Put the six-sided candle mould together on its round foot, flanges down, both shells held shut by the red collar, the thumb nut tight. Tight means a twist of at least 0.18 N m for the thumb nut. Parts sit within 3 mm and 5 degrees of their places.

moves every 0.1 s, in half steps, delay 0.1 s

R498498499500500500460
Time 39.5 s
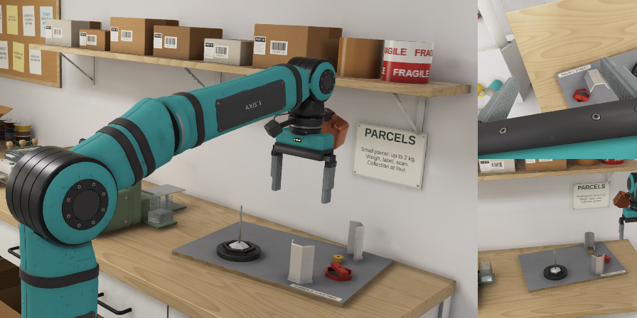C511 R537570550500600500422500563110

R499506513500488500460
R502520532500470500460
R506538558500448500460
R509552578500430500469
R510558588500420500500
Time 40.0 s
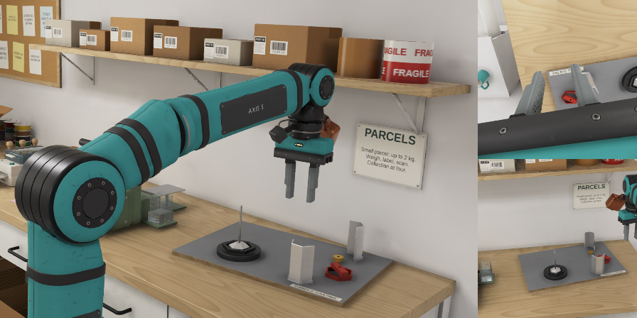C511 R538574556500600500411500546027

R509562593500418500500
R508564591502418500500
R508564591502416501500
R510566590500416502500
R510566590500416502500
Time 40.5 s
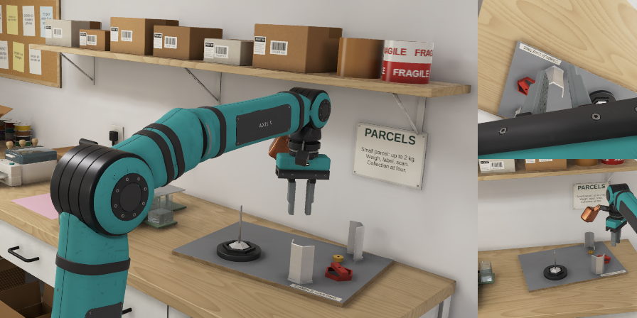C511 R540588577500600500401500484027

R510568588500418500500
R508566581502422500500
R506562566502432500500
R504554548502444500500
R503538528500462500500
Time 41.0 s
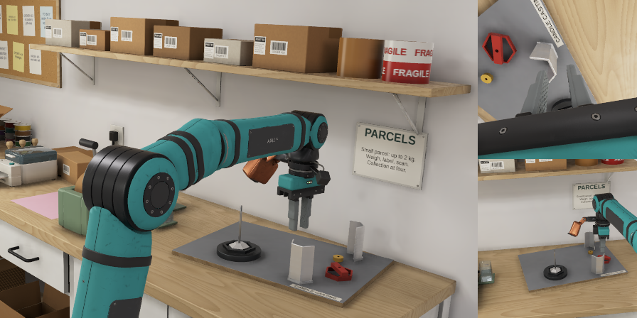C511 R543603595500600500427500432027

hold
hold
hold
hold
R500498500
hold
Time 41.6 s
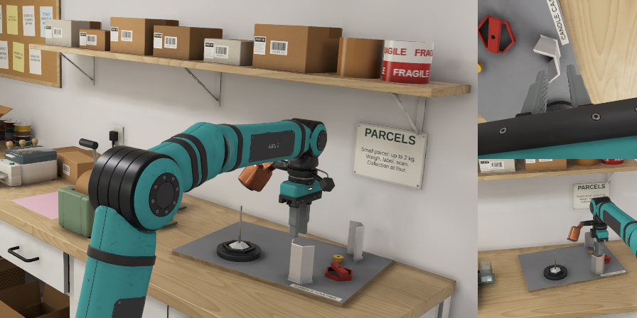C511 R543607597500600500436500424027

R500496498
hold
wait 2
R500500498
R500514500
R500532500502500501500
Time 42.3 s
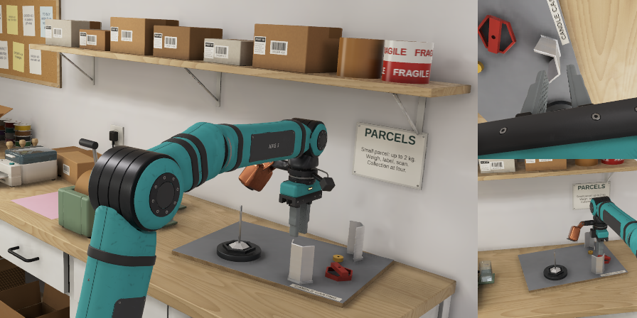C511 R543607597500600500435500424027

R500546500
R500552498
R498546499
R498534499
R500518498
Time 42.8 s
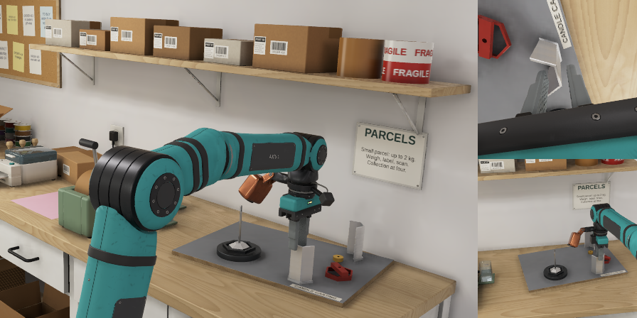C511 R543616597500600500435500424027

hold
hold
R500498498500500500474
hold
hold
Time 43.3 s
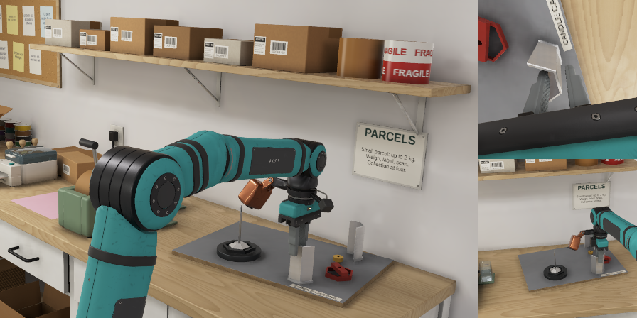C511 R543619597500600501435500424012

hold
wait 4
R497496497
hold
hold
hold
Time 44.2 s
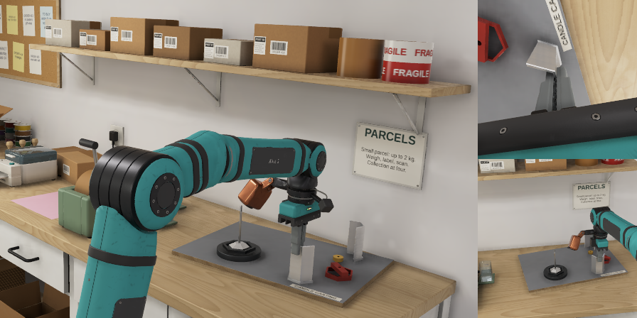C511 R543619597500600500435500424002

hold
R496478501500496500500
R489460507500492500500
R465448525500484500500
R439450546500474500500
R418458566500466500500
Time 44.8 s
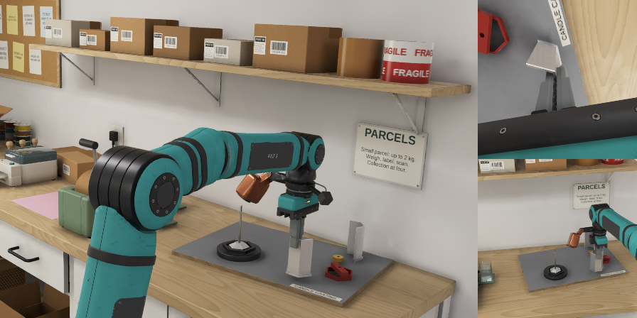C511 R541614599499600500439500421002

R406468575500462500500
R401476581500462502500
R399484583500460502500
R404492584500462502500
R413500582502464501500
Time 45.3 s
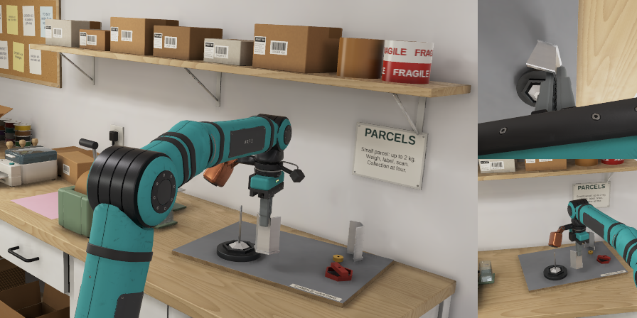C511 R521607615500600500463500407002

R433510569502470501500
R454514553502476501500
R475512531500486500500
hold
R498500500500498500500
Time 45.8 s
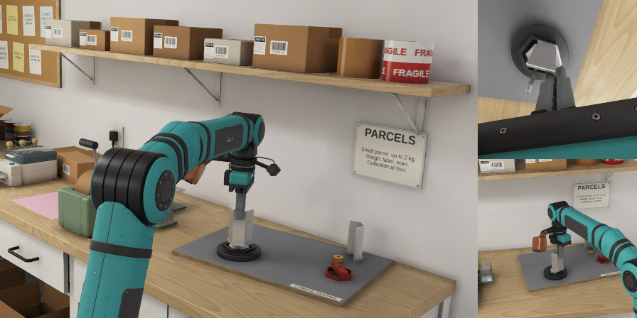C511 R508610630499600500484500401002

hold
hold
R500496498
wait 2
R501496496
hold
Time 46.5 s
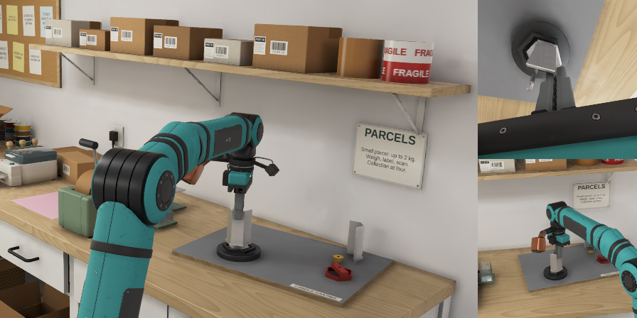C511 R507610630499600500485500401002

hold
hold
R501502504
R502508510
R504512509
R503514505
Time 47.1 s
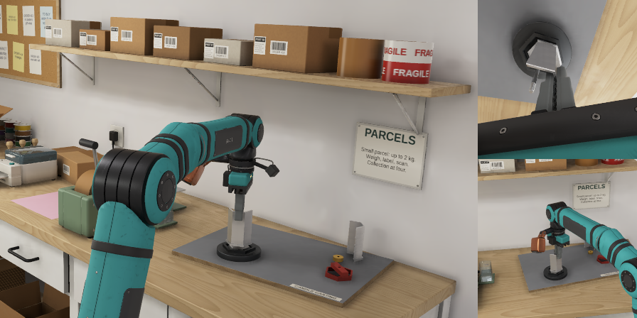C511 R507611631499600500485500401002

R502512500502500500500
R500510498
R499508496
R500506498
hold
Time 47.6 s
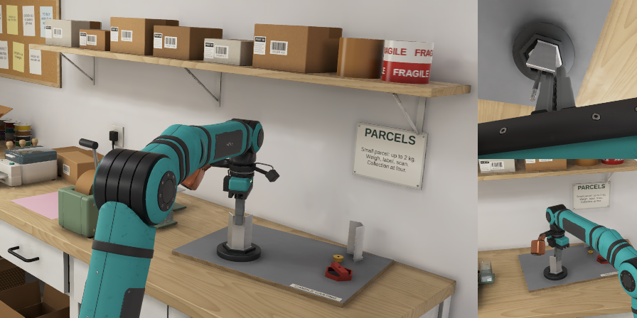C511 R508614632499600500485500401002

hold
hold
hold
R501498496500500500511
hold
hold
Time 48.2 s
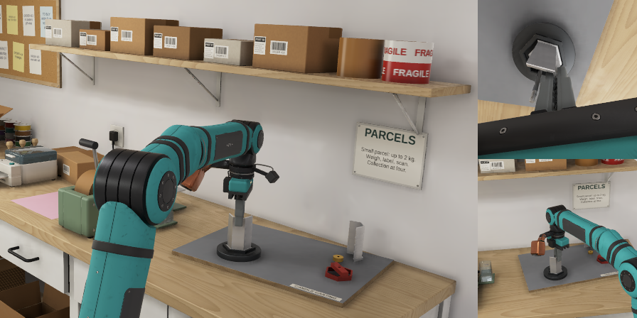C511 R508615632499600500485500401013

hold
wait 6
R500470498
R501442498
R508420498
R518422499500502500500
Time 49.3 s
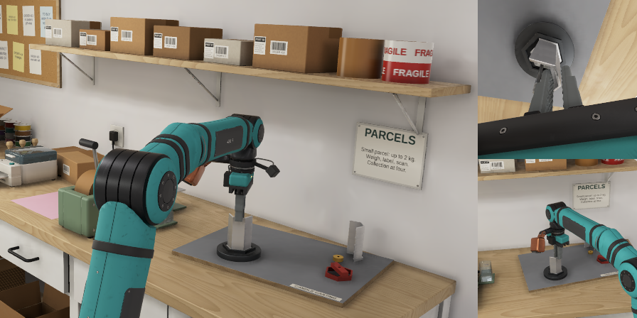C511 R508609632499600500485500401013

R548434509500506500500
R578450515500508500500
R606468521500510500500
R621482523500512500513
R626490524500512498500
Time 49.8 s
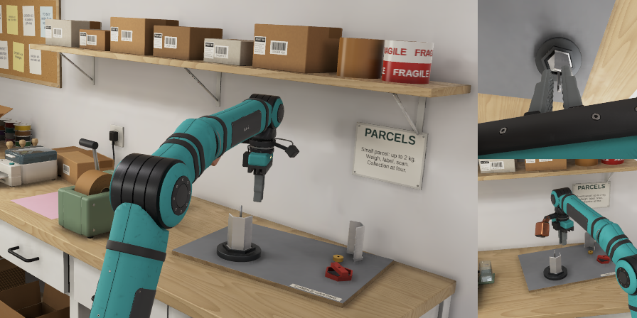C511 R522598635499600500480500402017

R626496524500512498500
R626502524500510498500
R626506524500510500500
R626510524500510500500
R626512524500512498500
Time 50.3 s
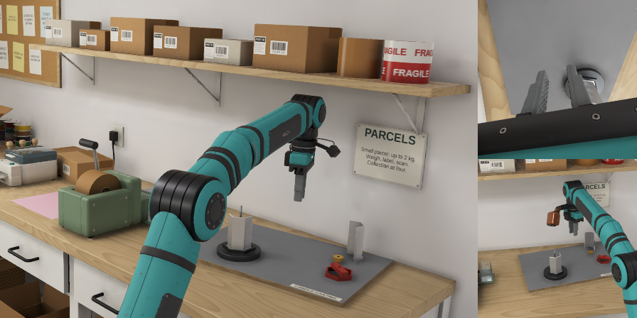C511 R549598641499600500472500404026

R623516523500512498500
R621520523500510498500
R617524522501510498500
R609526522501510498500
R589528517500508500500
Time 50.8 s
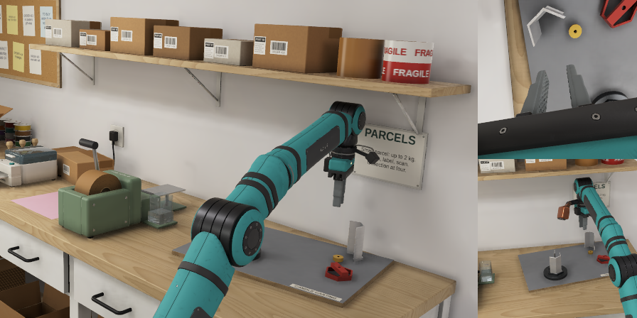C511 R576602647500600500464500407026

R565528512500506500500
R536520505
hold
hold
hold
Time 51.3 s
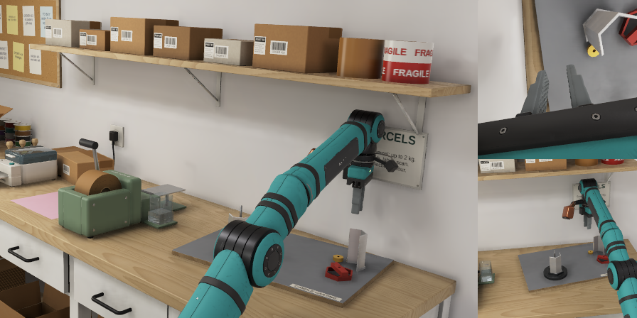C511 R587607649500600500461500408026

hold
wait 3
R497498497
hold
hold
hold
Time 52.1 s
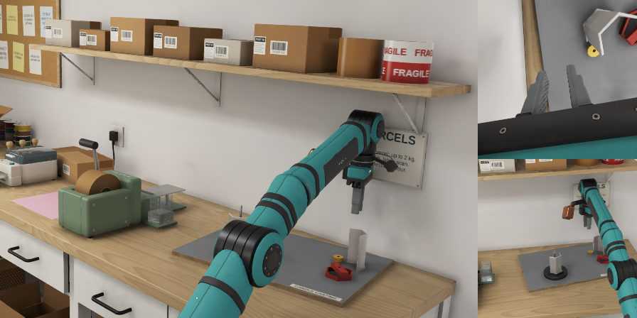C511 R587607649500600500461500408026

R480492476500496500500
R464486454500490500500
R455480427500486500500
R464486416502484500500
R494502427500486500500
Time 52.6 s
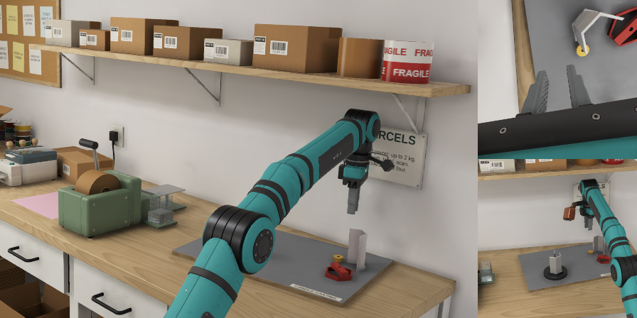C511 R582605643500600500465500406026

R520512448500488500500
R528512470
R519508485
hold
hold
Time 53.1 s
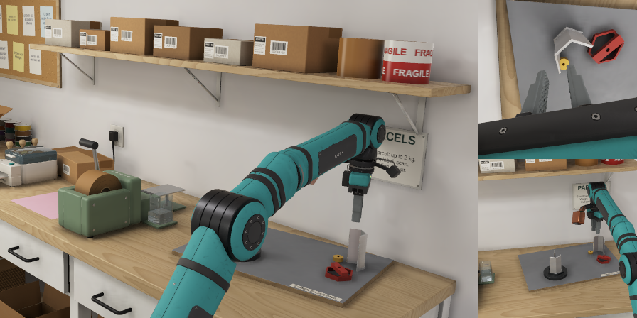C511 R584607633499600500472500404026

R498496499
hold
R500510498
R500526500
R500544500
R500552498
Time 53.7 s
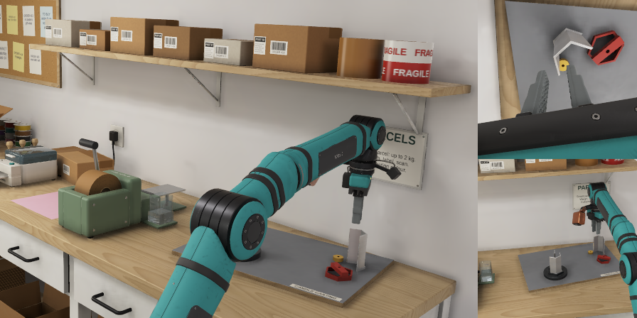C511 R584609632500600500472500404026

R500546498
R500536498
R498520499
hold
hold
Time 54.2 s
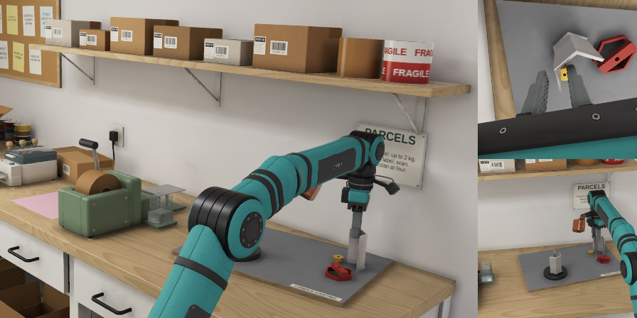C511 R585618633500600500472500404026

R500498498500500498474
hold
hold
hold
hold
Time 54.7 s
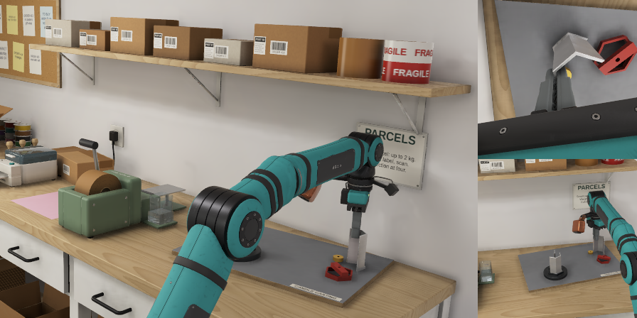C511 R584619633500600500472500404002

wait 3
R500496498
hold
hold
R496468499502494500500
R490442501502486500500
R467420506500474500500
R439418513500466500500
R414430520500460500500
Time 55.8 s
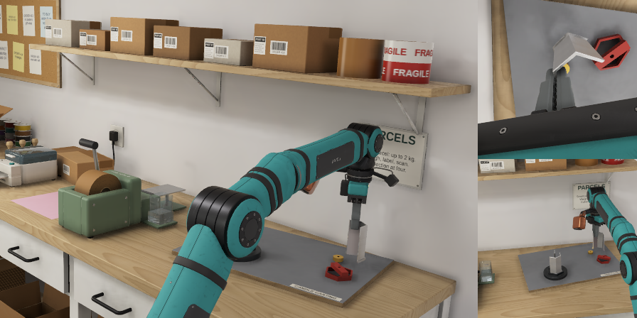C511 R583611633500600500479501402002

R398442522500458500500
R388458522500456500500
R384472523498456500500
R382482524500456500500
R382488524500458500500
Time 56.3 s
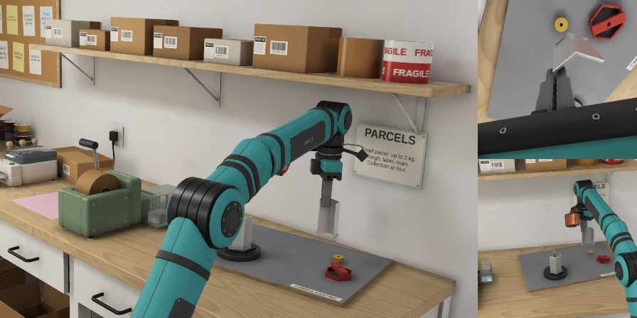C511 R561600638501600500511500401002

R382492522500458500500
R381496520500458502500
R381502520500456502500
R383508517500456502500
R382514515500456500500
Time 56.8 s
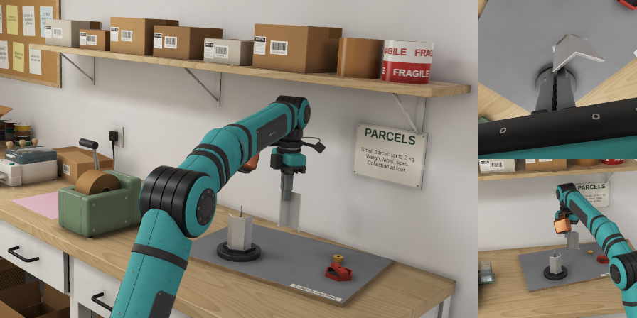C511 R535599643501600500543500410002

R383518511500458500500
R388526506500458500500
R399534501500460500500
R423538490500466500500
R449536486500474500500
